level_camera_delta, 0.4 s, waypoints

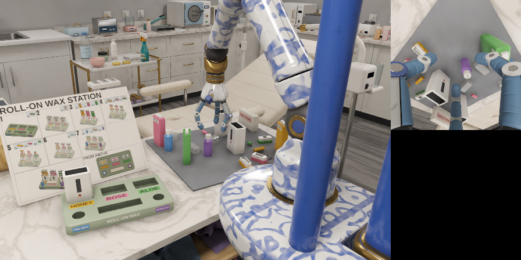R 67 456 1113, 0 100 -1, -71 1 71, 68, tips 0 -42 147, 36 21 147, -36 21 147. Base. Camera 622, 0 39 92, 100 -1 0

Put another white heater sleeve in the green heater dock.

R598523605500542500501t500500500i501501500m500500500 B500500500
